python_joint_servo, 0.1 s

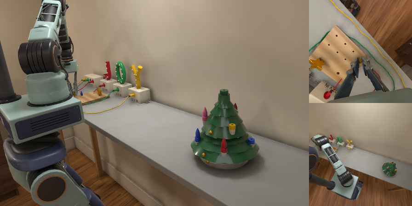R joints -56 55 12 74 -12 52 10, 307 546 51, 1 0 -100, -87 49 0, 12. Torso joints 381. Base. Camera -198 -901 438, 57 76 -32, 78 -62 -8
arm.servo_j([-0.985, 0.955, 0.202, 1.285, -0.213, 0.915, 0.176])
arm.gripper.move(0.012)
torso.move(0.381)
base.move(0.000, 0.000, 0.000)

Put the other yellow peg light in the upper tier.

arm.servo_j([-0.938, 0.860, 0.209, 1.405, -0.207, 0.892, 0.149])
arm.gripper.move(0.009)
